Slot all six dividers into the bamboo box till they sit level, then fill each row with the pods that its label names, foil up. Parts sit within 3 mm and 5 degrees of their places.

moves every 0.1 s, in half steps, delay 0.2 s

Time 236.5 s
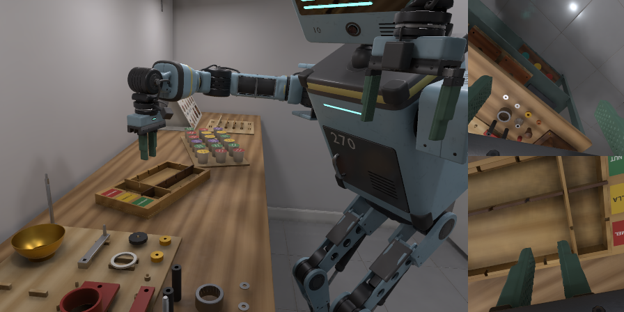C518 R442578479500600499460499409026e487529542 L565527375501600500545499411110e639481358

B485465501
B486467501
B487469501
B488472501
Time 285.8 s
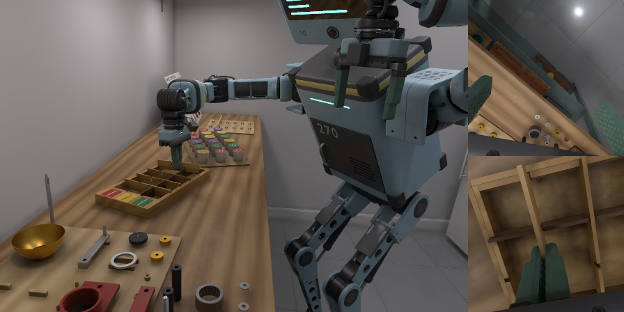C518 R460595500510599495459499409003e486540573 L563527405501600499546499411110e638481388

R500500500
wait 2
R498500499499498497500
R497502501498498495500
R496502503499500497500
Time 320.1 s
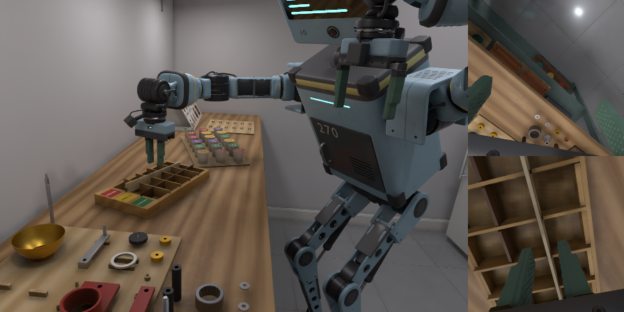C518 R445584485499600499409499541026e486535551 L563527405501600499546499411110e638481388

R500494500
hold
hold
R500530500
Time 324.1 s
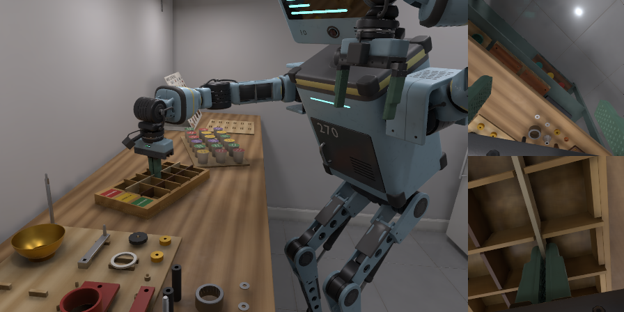C518 R445599486503600507409500541003e488541544 L563527405501600499546499411110e638481388

hold
hold
R500500500500500500500
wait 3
R500500500500500500523
hold
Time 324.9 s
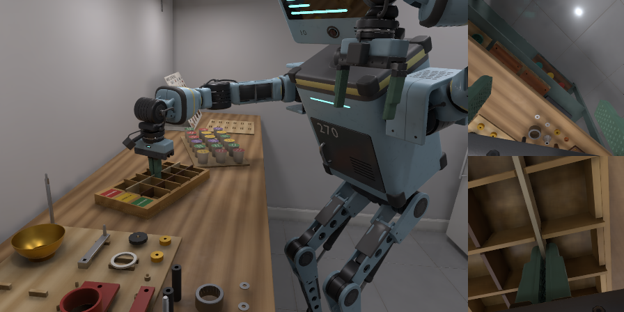C518 R445599486502600507409499540003e488541544 L563527405501600499546499411110e638481388

hold
hold
R500494500
R501478498497500501500
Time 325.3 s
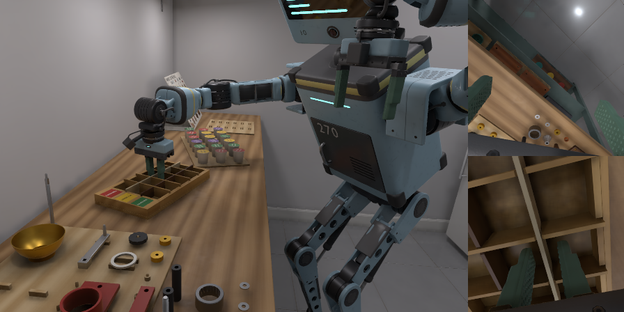C518 R445599486502600507409499540026e488541544 L563527405501600499546499411110e638481388

R502456501496498500534
R505436512498494499500
R512432532500488500500
R526444562500480500500
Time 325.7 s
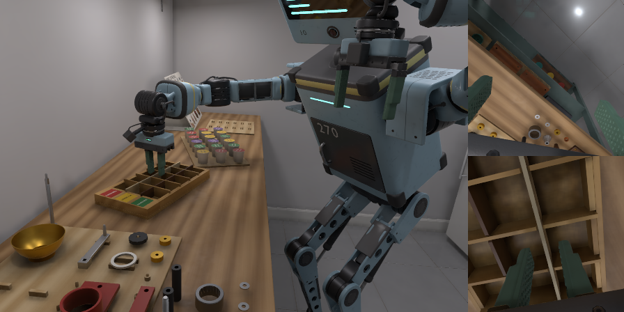C518 R446590486502600506408500538043e487537547 L563527405501600499546499411110e638481388

R536462585498474499500
R539480596497470501500
R542490598497470501500
R544496599498472499500
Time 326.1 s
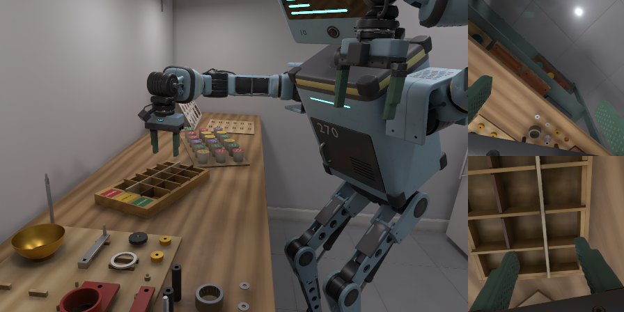C518 R453581503500600505402499521060e485534570 L563527405501600500546499411110e638481388

R544496599501470498500
R544496599501470498500
R543496601499470497500
R543496601499472497500
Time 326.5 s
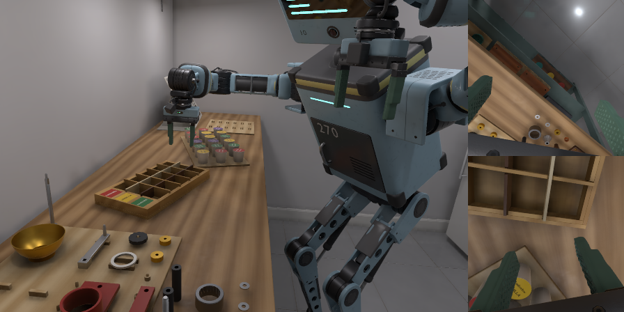C518 R463580524498600504400499499060e490534594 L563527405501600500546499411110e638481388

R544496599498472499500
R544496599498470499500
R543496601501470498500
R544494599501470498500
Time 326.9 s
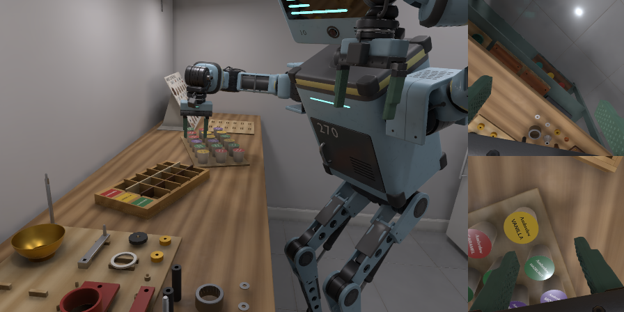C518 R472579546498600502403498477060e502534616 L563527405501600500546499411110e638481388

R544494599499470497500
R544496599499472497500
R544496599499472497500
R544494599499470497500
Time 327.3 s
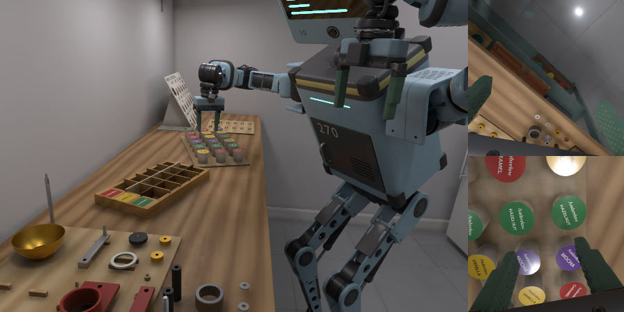C518 R482578568498600501410499456060e520532634 L563527405501600500546499411110e638481388

R543494596501472498500e603492549
R541496588501474498500e596498536
R536496576499478497500e584500525
R528496561499482497500e568498517
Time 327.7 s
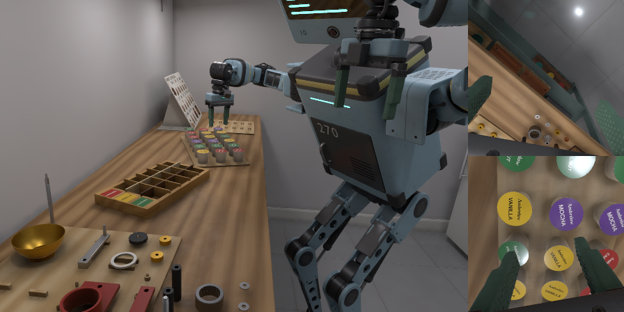C518 R491577588498600500422498438060e543530645 L563527405501600500546499411110e638481388

R517498544501488498500e546502511
R509498521501494498500
R502500505500498500500
hold
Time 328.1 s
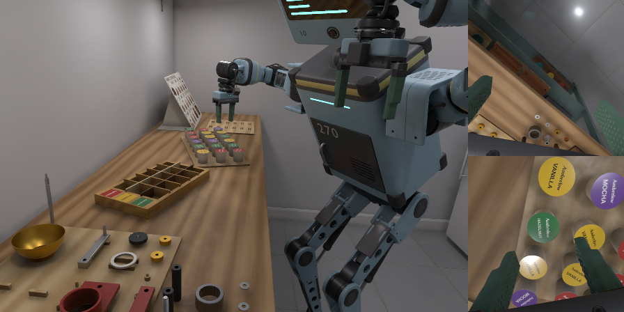C518 R496576598499600499428499430060e554530648 L563526405500600499546499411110e638481388

hold
R501528498
R502558496
R502570496
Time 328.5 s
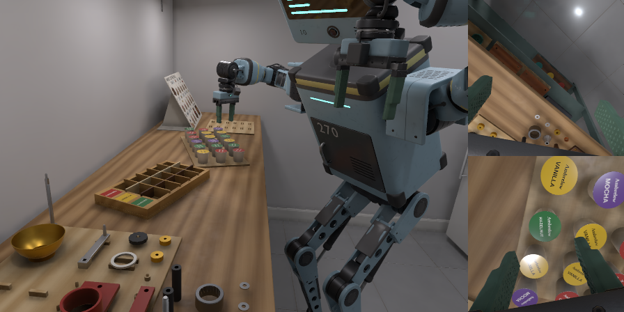C518 R496579598499600499428499430060e554530648 L563527405501600499546499411110e638481388

R503564495
R505550496
R504536497
R500518500e496508498
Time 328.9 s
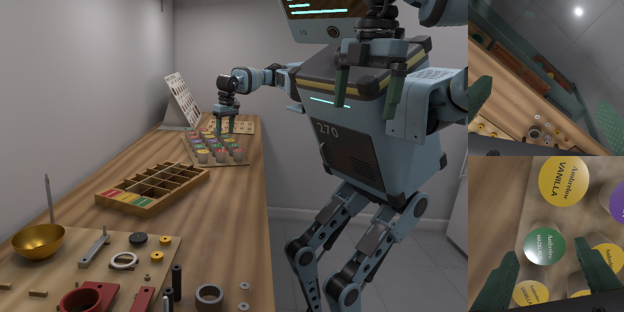C518 R496593597500600499428499430060e554529648 L563527405501600499546499411110e638481388

R500506500
hold
R500500500500500500482
hold
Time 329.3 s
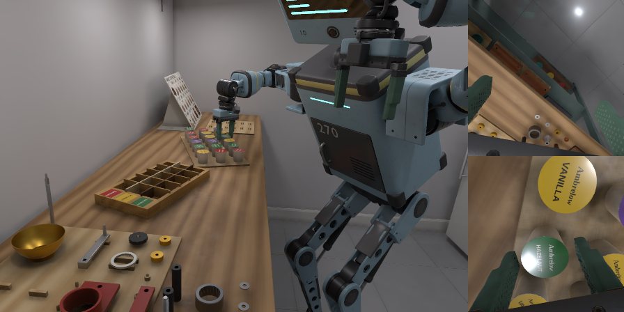C518 R496595597499600499428499430060e554529648 L563527405501600499546499411110e638481388

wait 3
R500500500500500500497
hold
hold
R500480500
R501456498
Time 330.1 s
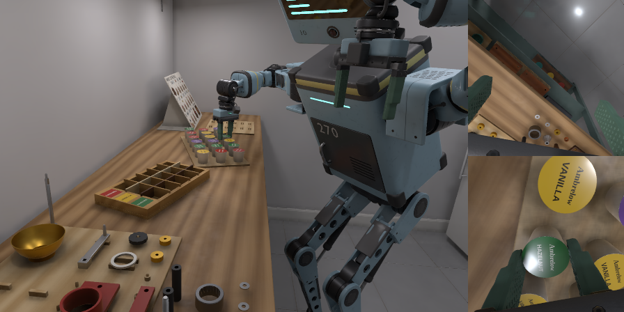C518 R496595597499600499428499430044e553529648 L563527405501600499546499411110e638481388

R498438487500502500500
R492432473500504500500
R483442443500506500500
R478460415500510500500
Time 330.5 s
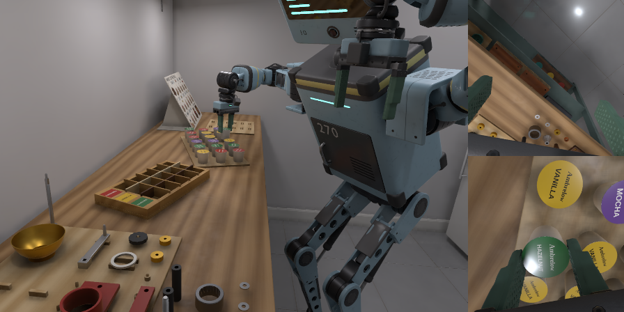C518 R496583594499600499427499431044e552529647 L563527405501600499546499411110e638481388

R473482399500510500500
R471496395500510500500
R471500395500512500500
R473500394497512501500
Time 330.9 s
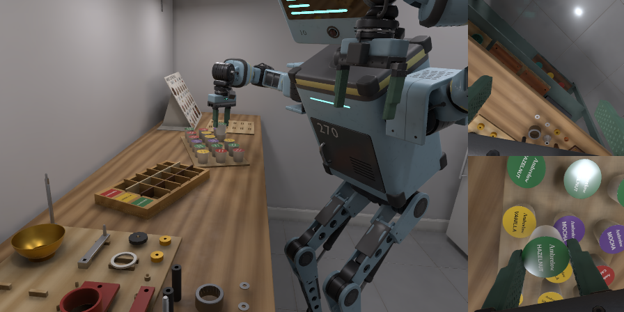C518 R490578574499600500422499437044e530530639 L563527405501600499546499411110e637481388

R473502394497510501500e405504428
R472502396500510500500
R472500396499512502500
R473502394497512501500
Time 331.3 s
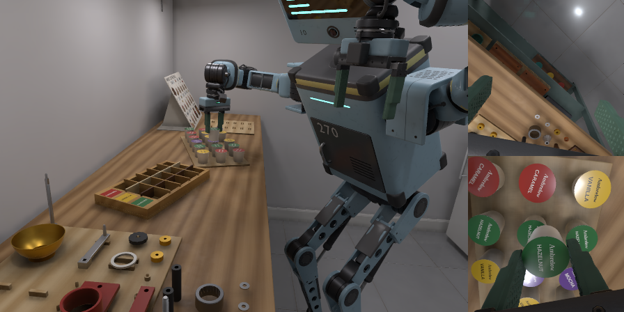C518 R484577551500600500417499444044e508532623 L563527405501600499546499411110e638481388

R473500394499510502500
R475500395500510500500e443498403
R475500395498510499500e452496403
R472500396497510501500e460498398
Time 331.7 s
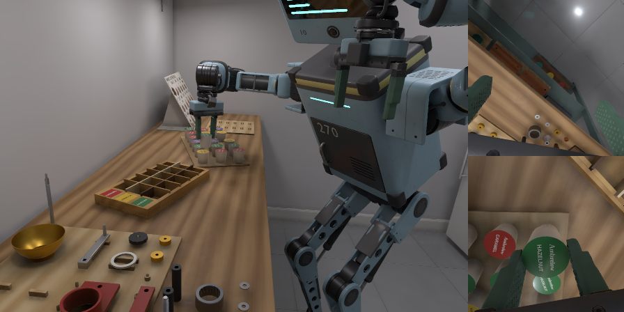C518 R478578528500600500413500451044e494533603 L563527405501600499546499411110e638481388

R472502396499510502500e467500398
R473500399499510502500
R476500405500510500500
R478500415500510500500
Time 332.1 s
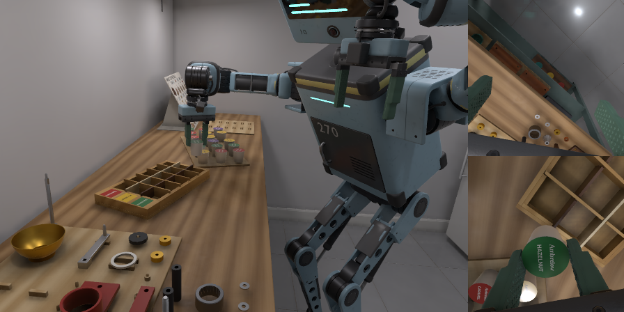C518 R473578508500600500410499457044e488532586 L563527405501600499546499411110e638481388

R482500433499508502500
R486500451
R492498473497502501500
hold
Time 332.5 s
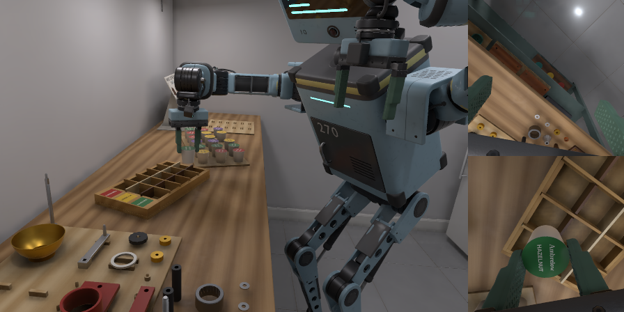C518 R468578490499600500407499463044e485532564 L563527404501600499546499411110e638481388

hold
hold
R500528500
R502556501499500502500
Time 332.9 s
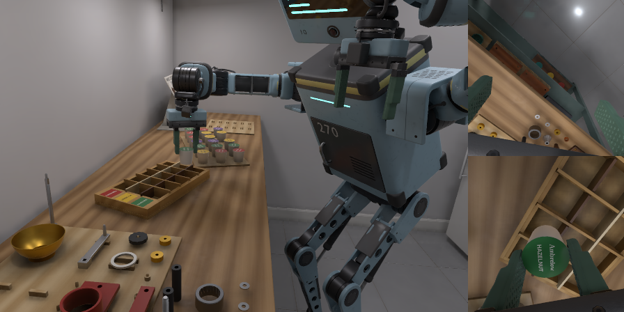C518 R468577489499600499407499464044e485532564 L563527405501600499546499411110e638481388

R501564503
R501556503
R502544501
R502530501
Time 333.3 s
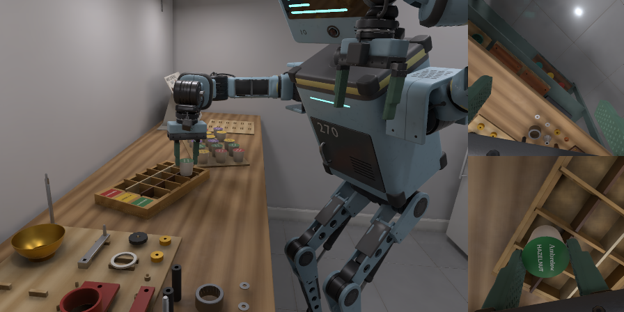C518 R468588489499600499407498464044e485537564 L563527405501600499546499411110e638481388

R502514501
hold
R500500500
hold
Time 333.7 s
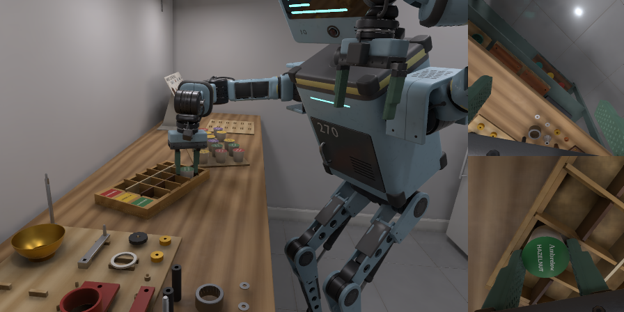C518 R469594489499600499407498464044e485540565 L563527405501600499546499411110e638481388

R500500500500500500516
hold
hold
hold
R500496500
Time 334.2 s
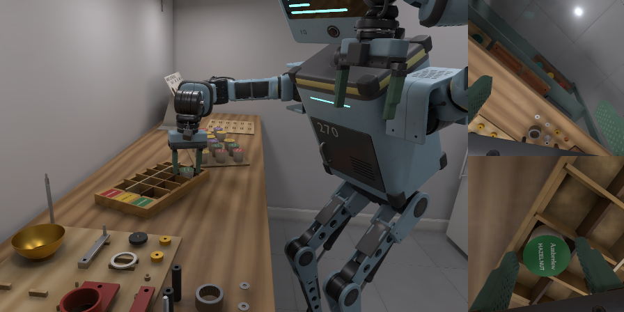C518 R469594489499600499407498464060e485540565 L563527405501600499546499411110e638481388

R500478500
R498458504
R496442520
R495436543500498500500
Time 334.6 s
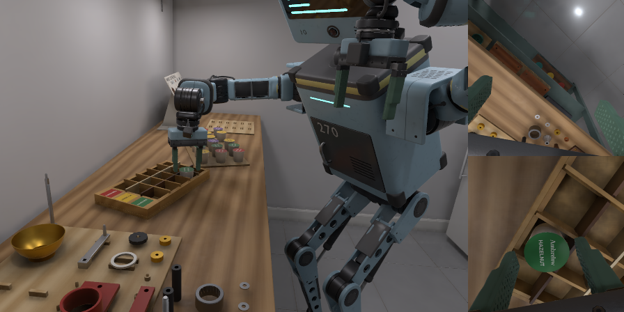C518 R468589489499600499407498464060e485538565 L563527405501600499546499411110e638481388

R491452575500496500500
R489476599501496498500e510486590
R486490609501496498500e517490598
R487498611500494500500e525496600
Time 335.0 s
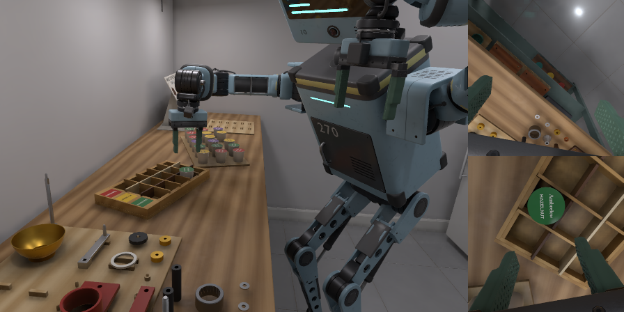C518 R467579504499600498408498462060e486533579 L563527405501600500546499411110e638481388

R487500611
R487500611500496500500
R487502611503494499500
R487500611503494499500
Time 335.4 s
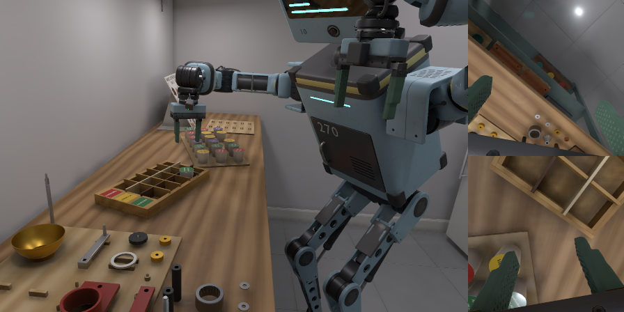C518 R464579529498600498409498459060e493533601 L563527405500600500546499411110e638481388

R487500611
R489500612501496498500
R489500612501494498500
R487500611
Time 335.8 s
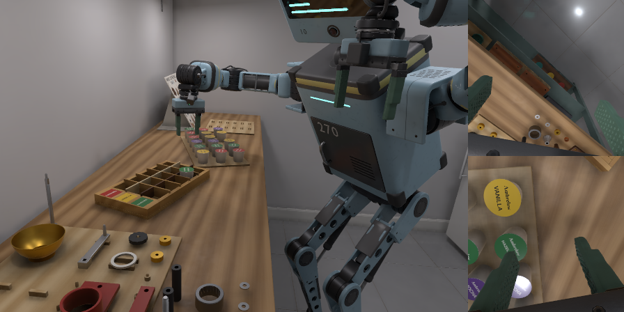C518 R461579553499600498411498455060e503533618 L563527405501600500546499411110e638481388

R487500611500496500500
R489500612502494501500
R490498611502494501500
R488500610501496498500
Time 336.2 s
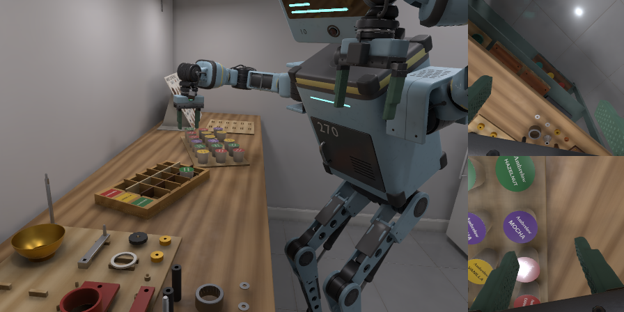C518 R459579578499600498413498451060e516532630 L563527405501600500546499411110e638481388

R487500611501496498500
R488500610500496500500
R490500602500496500500
R491500593502496501500e523502512
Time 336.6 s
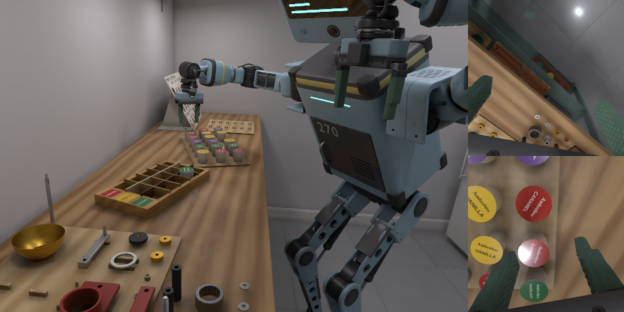C518 R456579602499600498414498449060e525531637 L563527405501600500546499411110e638481388

R492500573502496501500e514504508
R494500553e508502507
R495498529e503498504
R499500511e499500502
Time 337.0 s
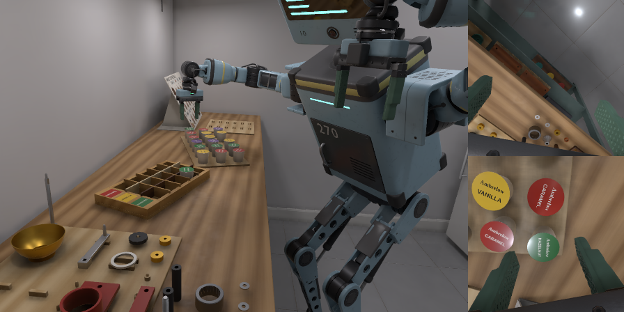C518 R454579618499600498416498446060e529531639 L563527405501600500546499411110e638481388

hold
hold
R499526502
R498550504
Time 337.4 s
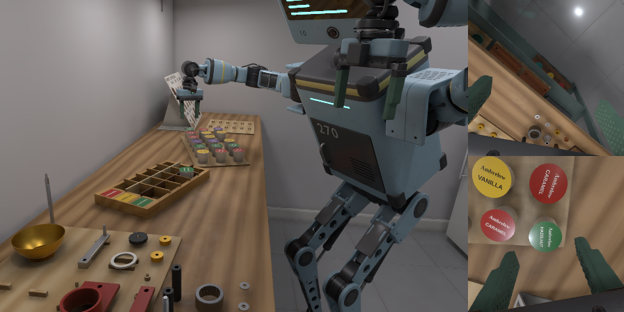C518 R454579620499600499416498446060e529531639 L563527405501600500546499411110e637481388

R499560506
R499554506
R500544504
R499530502
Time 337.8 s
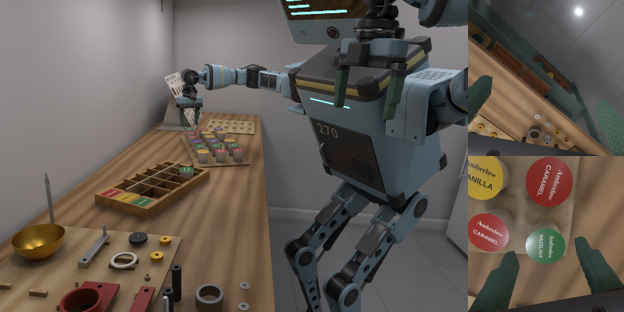C518 R454589621499600499416498446060e529531639 L563527405501600499546499411110e638481388

R499516502
hold
R500500500
R500498500500500500482
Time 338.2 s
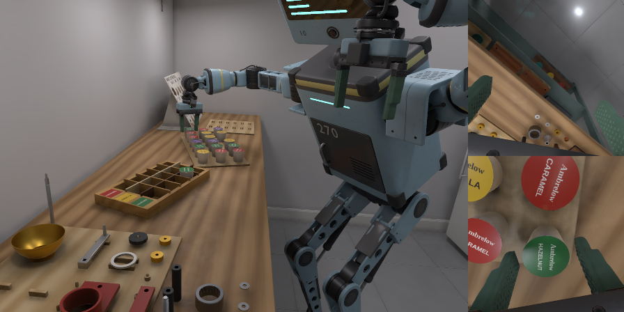C518 R453595621499600499416498447060e528532639 L563527405501600499546499411110e638481388

hold
hold
hold
hold
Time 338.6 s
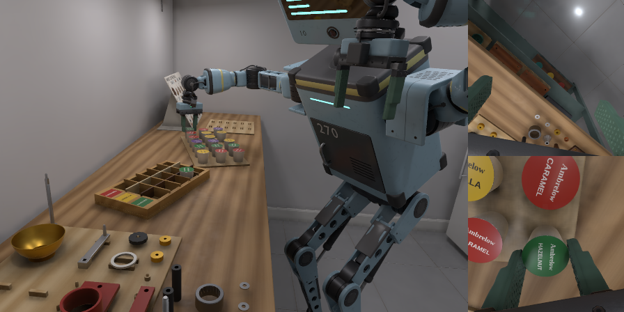C518 R453594621499600499415498447045e528532639 L563527405501600499546499411110e638481388

R500500500500500500497
R500500500500500500497
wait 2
R499480497
R499458497
R501440489
R504432475
R510440444500502500500
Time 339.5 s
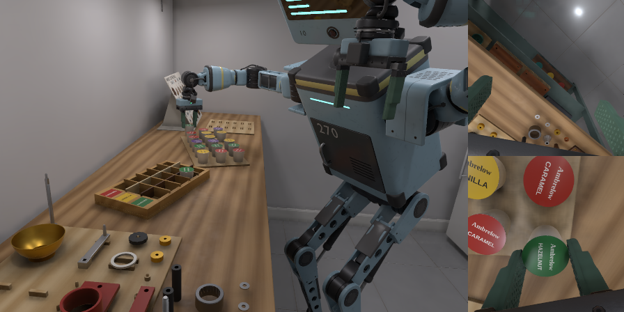C518 R453588621499600499416498447045e529531639 L563527405501600499546499411110e637481388

R514460416500506500500
R515480401500506500500
R515494397500504500500
R516500395500504500500
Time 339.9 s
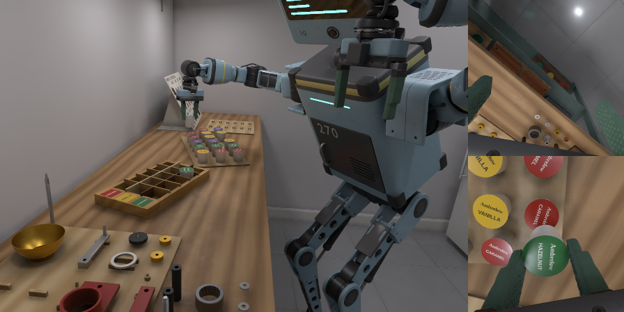C518 R456577607498600499414498449045e527531638 L563527405501600499546499411110e637481388

R517502393498506499500
R517502393498506499500
R516500395500504500500
R518500396500504500500e451506460
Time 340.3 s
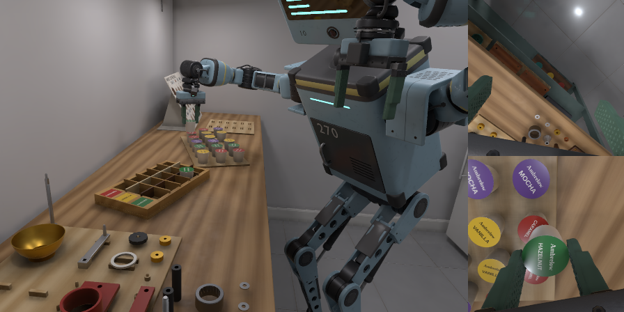C518 R460577581498600499412498452045e518533632 L563527405501600499546499411110e637481388

R519502394498504499500e450500454
R517500393498506499500e447506446
R517500393e447510442
R516500395500504500500
